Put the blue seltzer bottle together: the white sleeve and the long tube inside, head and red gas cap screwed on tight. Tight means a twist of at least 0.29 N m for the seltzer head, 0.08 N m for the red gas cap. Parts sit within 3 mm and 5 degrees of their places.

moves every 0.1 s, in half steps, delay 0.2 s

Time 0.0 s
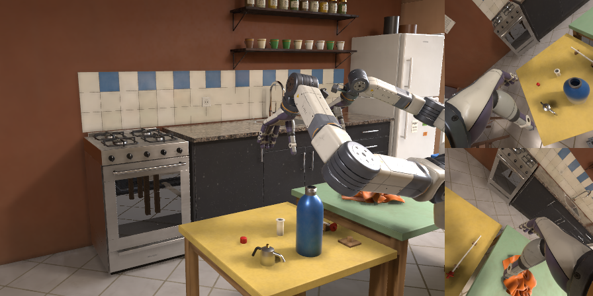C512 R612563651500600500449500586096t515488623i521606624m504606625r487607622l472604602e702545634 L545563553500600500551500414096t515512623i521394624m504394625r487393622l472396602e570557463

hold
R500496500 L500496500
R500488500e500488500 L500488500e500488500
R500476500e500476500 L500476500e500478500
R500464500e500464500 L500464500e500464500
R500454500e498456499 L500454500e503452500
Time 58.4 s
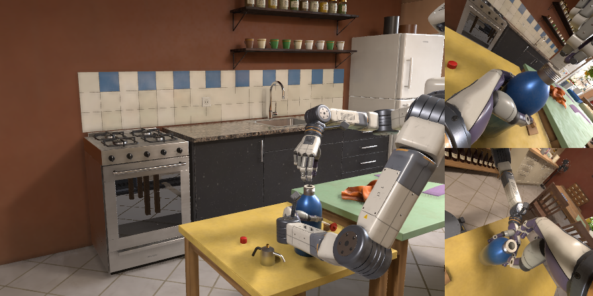C512 R577590580500600500447499415055t515512624i523582625m506582625r490540566l478539559e661553634 L573627575582521554555500417086t515502624i521401625m504402626r488403621l472406607e576602455

R565524581500524500500
R559550572498524499500
R550572562500526497500
R542586552500524500500
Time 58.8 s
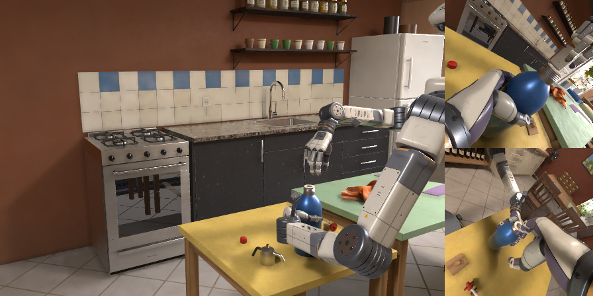C512 R590594596500600500434499425055t515512624i523582625m506582625r490540566l478539559e681553639 L573627575582521554555500417086t515502624i521401625m504402626r488403621l472406607e576602455

R539592547500524500500
R537594546500522500500e558520495
R536594544501522498500e551516494
R536596544501524498500
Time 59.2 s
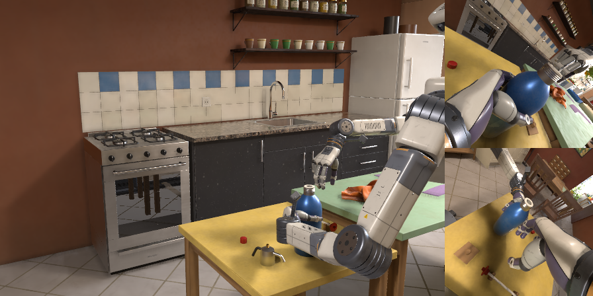C512 R598612605500600499423499437055t515512624i523582625m506582625r490540566l478539559e694558638 L573627575582521554555500417086t515502624i521401625m504402626r488403621l472406607e576602455

R534598540500522500500
R528600532502518501500
R520590523502512501500
R511576512
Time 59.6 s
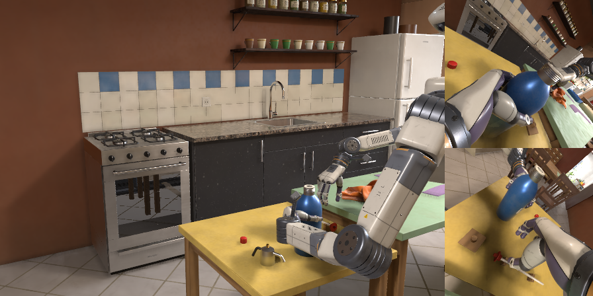C512 R604631613500600499414500449055t515512624i523582625m506582625r490540566l478539559e702563636 L573627575582521554555500417086t515502624i521401625m504402626r488403621l472406607e576602455

R503552505
hold
R498506499
hold
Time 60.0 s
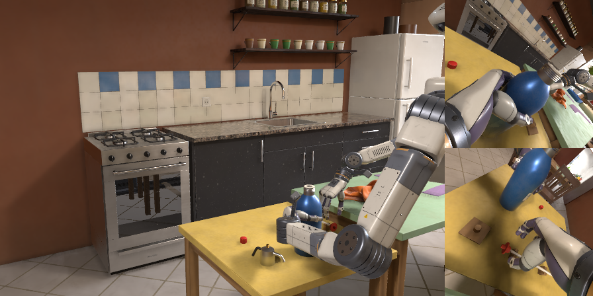C512 R606643615500600500413500451055t515512624i523582625m506582625r490540566l478539559e702568634 L573627575582521554555500417086t515502624i521401625m504402626r488403621l472406607e576602455

Lr500504501
hold
Rt500497501i500503501m500495498
Rt500490501i497511501m499482489
Rt500482500i495519500m499468472
Rt500480498i494518498m500468460 Lt500481501m501506500r500503500
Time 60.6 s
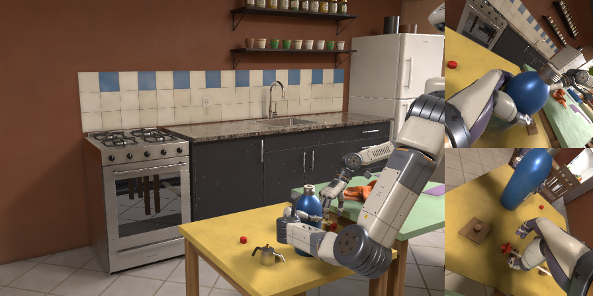C512 R605642615500600500413500451057t515508625i523586626m506575622r490540566l478539559e702568634 L573627575582521554555500417086t515502624i521401625m504402626r488403622l472406607e576602455

Ri494512497m502481462
Rt500493498
hold
Rm500500497
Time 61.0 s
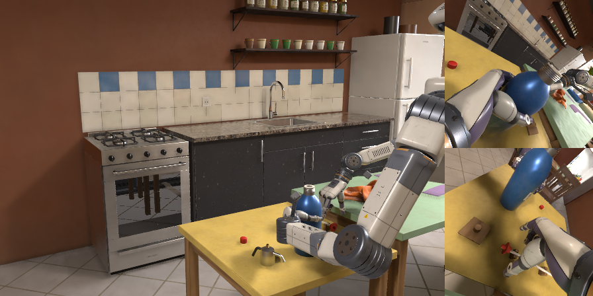C512 R605642615500600500413500451070t515489623i515605624m506544577r490540566l478539559e702568634 L573627575582521554555500417086t515502624i521401625m505402626r488403622l472406607e576602455

R502502501t500510501i500494501
R502516501500502500500t500517502i500489502
R502530501t500516501i500487501
R501538498t500512500i500487500
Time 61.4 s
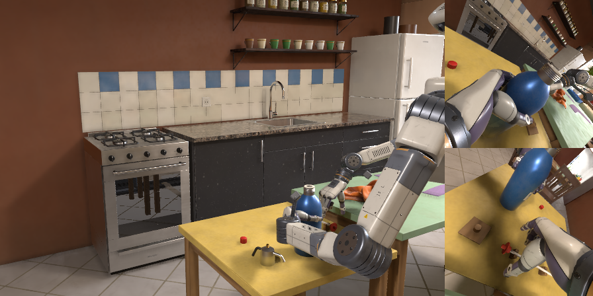C512 R606643615500600500413500451060t515497624i515599625m506544575r490540566l478539559e702568634 L573627575582521554555500417086t515502624i521401625m505402626r488403622l472406607e576602455

R501536498t500511500i500489500
R501534498t500507500i500488500e490508496
R500528500t500506500i500494500e491506498
R500518503i500495500
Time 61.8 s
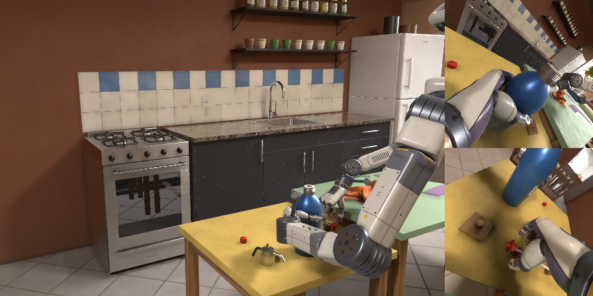C512 R606651615500600500413500451037t515511625i515584625m506544575r490540566l478539559e701571633 L573627575582521554555500417086t515502624i521401625m505402626r488403622l472406607e576602455

Rt500503500i500496500
Rt500503500i500497500
Rt500503500i500496500l501500500
Rt500501500i500499500l501500501
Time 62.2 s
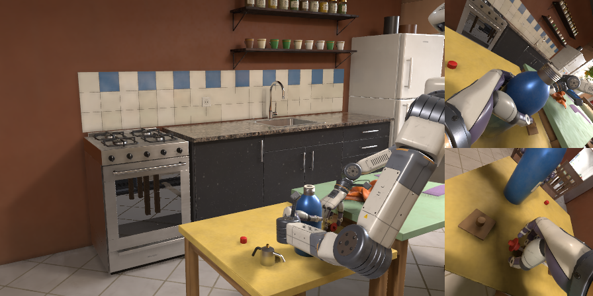C512 R606653615500600500413500451030t515515624i515578625m506544575r490540566l478539559e700572632 L573627575582521554555500417086t515502624i521401625m505402626r488403622l472406607e576602455

Rt500503500i500495500m500500499r500500499l501500500
Rt500504500i500495500m500499500r499500500
Rt500505500i500495500r499500500
Rt500505500i500495500r500500501
Rt500504500i500495500
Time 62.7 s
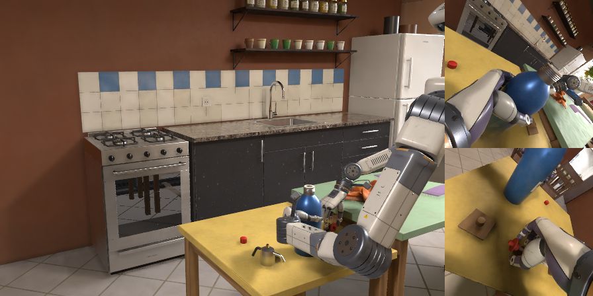C512 R606653615500600500413500451024t515519624i515573625m506543574r490540566l479539559e700572632 L573627575582521554555500417086t515502624i521401625m505402626r488403622l472406607e576602455

Rt500504500i500495500m500501500
Rt500505500i500495500
Rt500505500i500495500
Rt500505500i500495500r500500499 Li499507501m500506500l501501500
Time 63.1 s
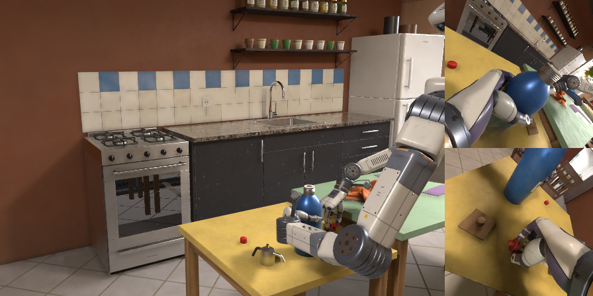C512 R606653615500600500413500451016t515524625i515567626m506543574r490540567l479539559e700572632 L573627575582521554555500417086t515502624i521401625m505402626r488403622l472406607e576602455

Rt500505500i500495500
Rt500505500
Rt500505500i500499500
R500494500t500503499i501495499
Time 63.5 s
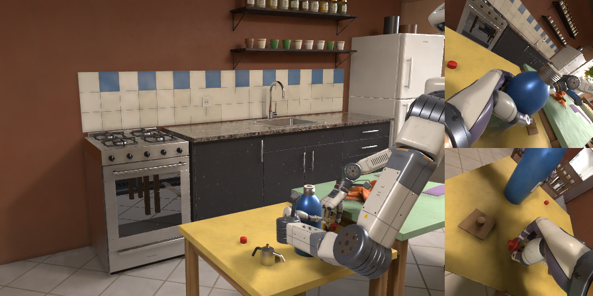C512 R606653615500600500413500451009t515529625i515563626m506544574r490540566l479539559e700572632 L573627575582521554555500416085t515502624i521401625m504402625r488403621l472406607e576602455

R500482500t501507498i502491497m500500498r500500499l500500499
R500466500t501510497i502486496m500500497r500500497l500500497
R500454500t501512497i502487496m500500497
R500458500t501513496m500500497r500500497
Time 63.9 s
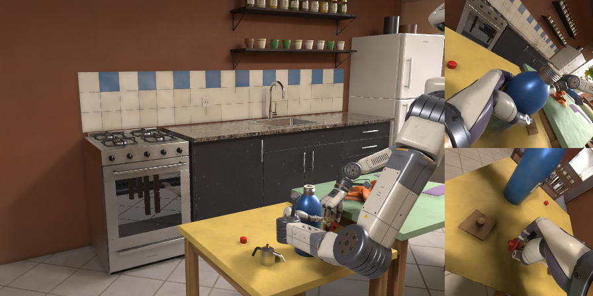C512 R606651615500600500413500451007t515530625i516561626m506544573r490540565l479539559e701570633 L573627575582521554555500416085t515502624i521401625m504402625r488403621l472406607e576602455

R500476500m500500497r500500497l501501498
Rm500500497l501501498
Rm500500497r500500497l501501498
Rm500500497r500500497l500500498
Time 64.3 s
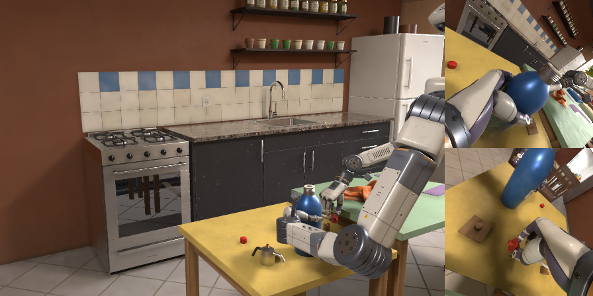C512 R606644615500600500413500451006t515531624i516561626m507544570r490540562l479540555e702568634 L573627575582521554555500416085t515502624i521401625m504402625r488403621l472406607e576602455

R498496499
R498472499m500500497r500501498l500500498
R498440499498500499500
R495410496493502496500
